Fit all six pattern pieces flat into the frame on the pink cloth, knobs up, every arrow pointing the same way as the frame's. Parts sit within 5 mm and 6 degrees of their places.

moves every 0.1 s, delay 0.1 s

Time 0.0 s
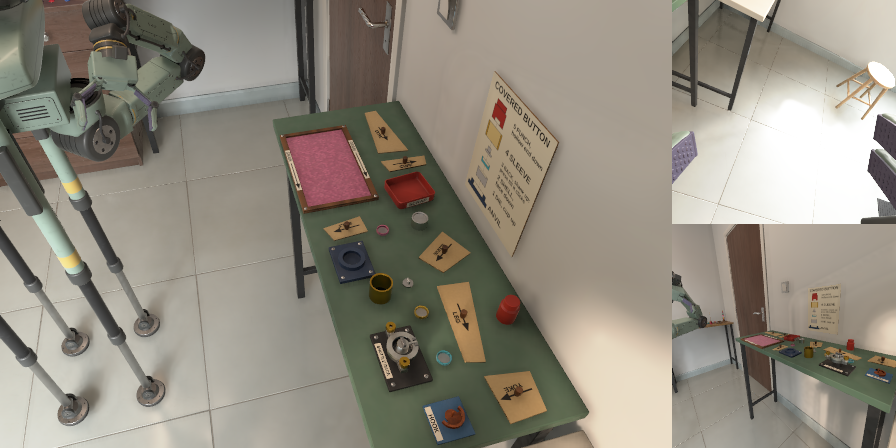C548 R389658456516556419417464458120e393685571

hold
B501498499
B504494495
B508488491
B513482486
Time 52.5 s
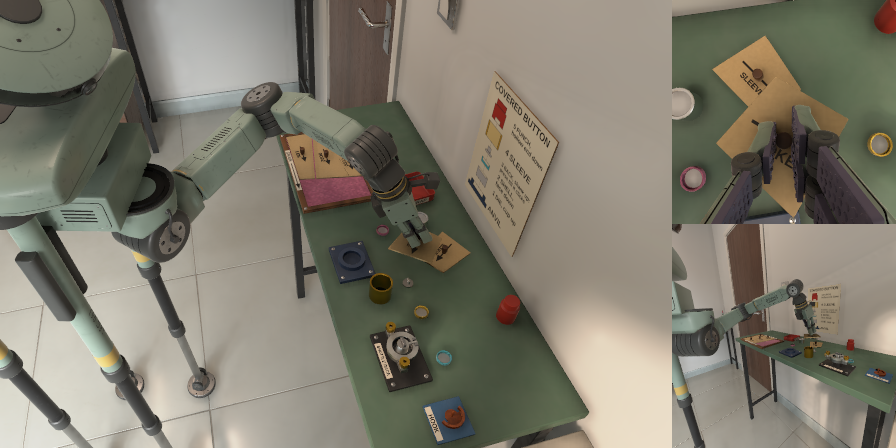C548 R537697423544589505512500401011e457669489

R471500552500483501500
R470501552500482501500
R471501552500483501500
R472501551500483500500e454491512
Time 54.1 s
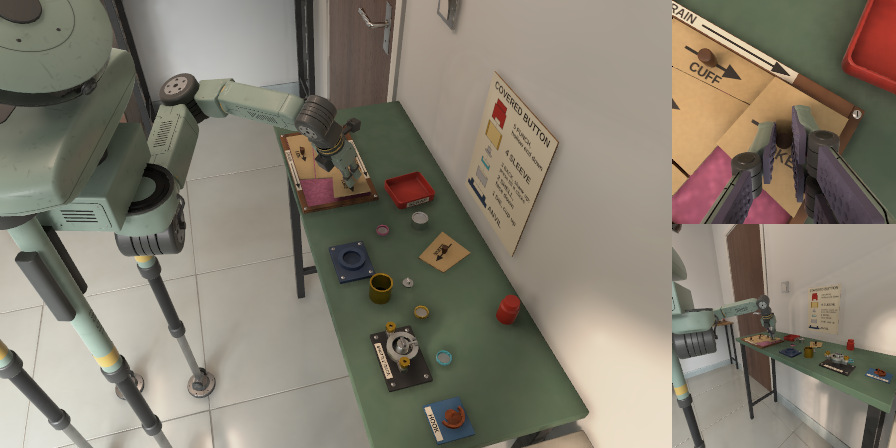C548 R506712481531590531571500429011e409675506

R500501500
R500503500500500499500
R499505500
R499505500
R500505500
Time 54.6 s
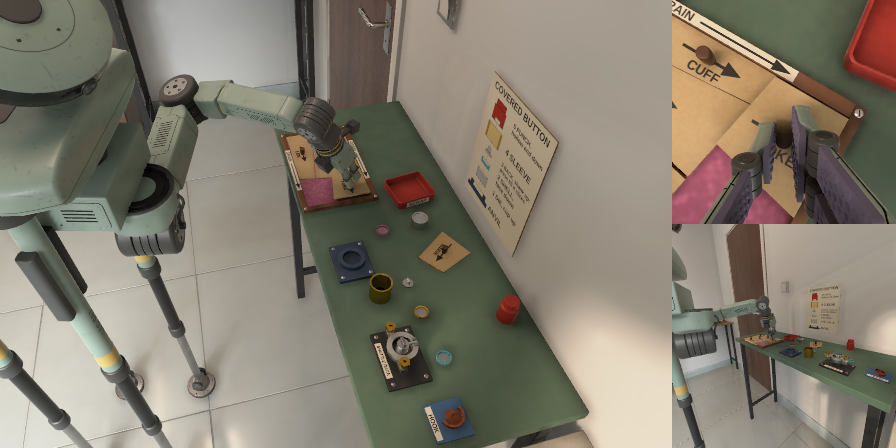C548 R505713481532590531571500429011e409676506

R501505500
R501504500
R502503500
R502503500
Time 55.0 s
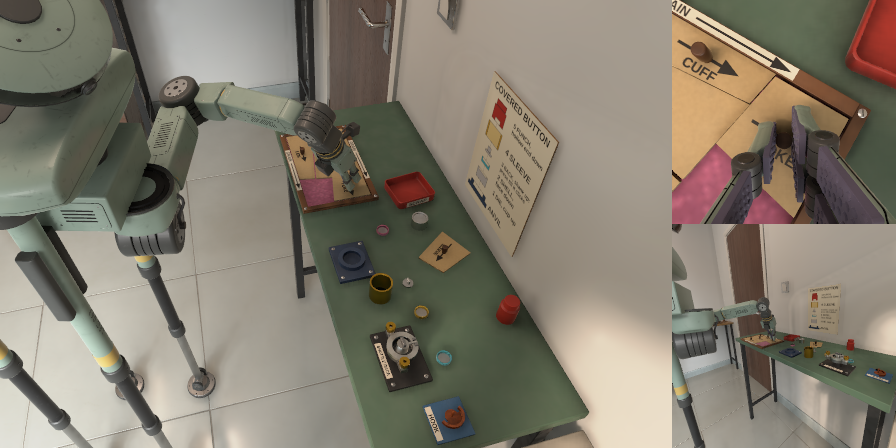C548 R506715482532590531571500429011e408677506

R502502501
R501501501
hold
hold
R500500500500500500520
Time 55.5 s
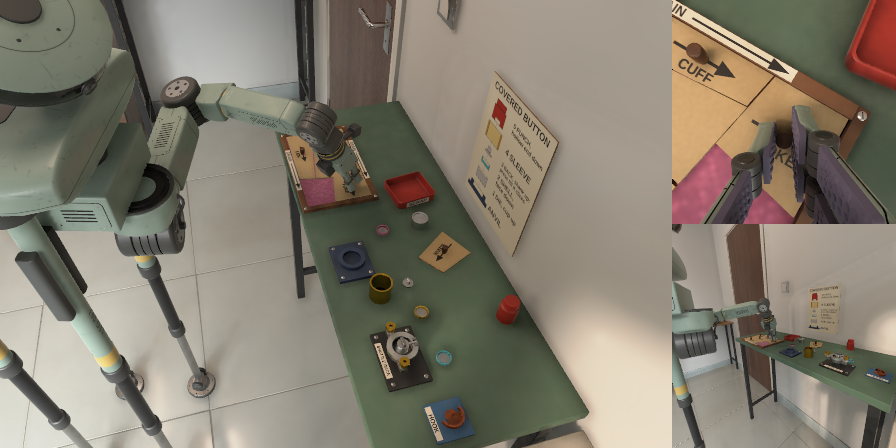C548 R506716482532590531571500429011e409677506

hold
hold
hold
hold
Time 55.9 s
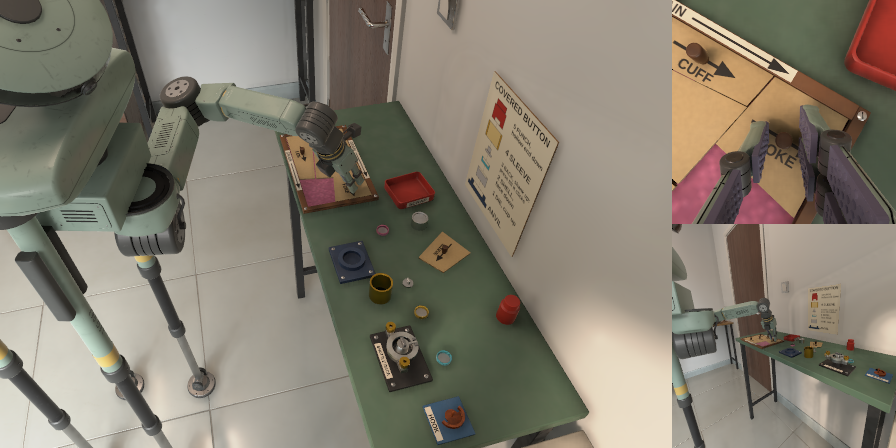C548 R506716482532590531571500429028e409677506

hold
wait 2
R501494499
R503486497500501500500
R510480490500505500500
